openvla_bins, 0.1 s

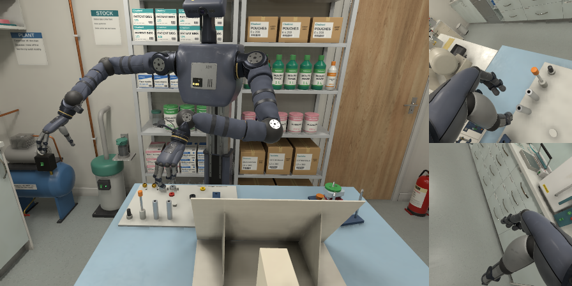R -680 19 1108, -1 93 36, -70 25 -67, 96, tips 15 -12 123, 21 106 124, 4 106 125, -13 107 122, -28 104 102. L -165 130 885, -1 93 37, 49 -32 81, 41, tips 15 -18 125, 24 -75 126, 6 -75 125, -10 -40 66, -21 -39 60. Base. Camera 615, 1 -93 -37

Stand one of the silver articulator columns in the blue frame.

128 128 128 128 128 128 255 128 128 128 128 128 128 128 128 128 128 128 128 128 128 128 128 140 133 128 130 127 111 128 128 128 128 128 128 128 128 128 128 128 128 128 128 128 128 128 128
